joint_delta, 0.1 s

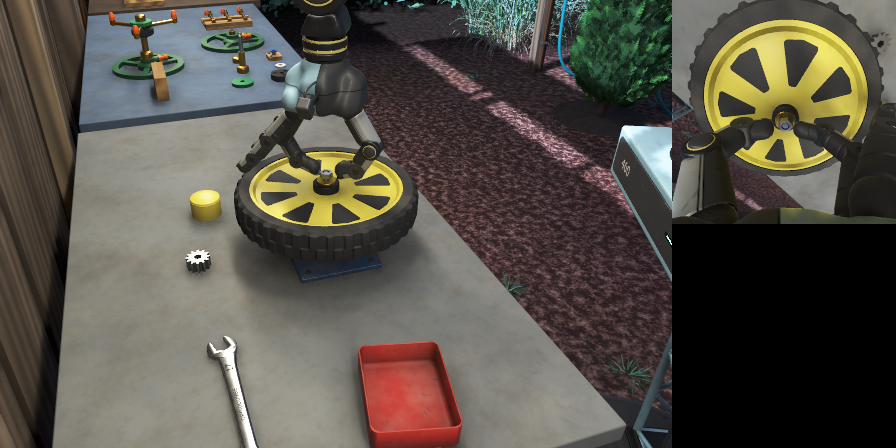R joints 1 22 -2 119 1 39 8, 608 -25 136, 0 0 -100, 98 -21 0, 24, tips 0 -25 158, 30 121 160, 0 22 160, -30 125 157. Torso joints 500. Camera 497 767 563, 10 -83 -54, -99 -12 0

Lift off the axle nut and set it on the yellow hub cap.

R453502444500535501708501t500500500i500504496m500500500r500500500
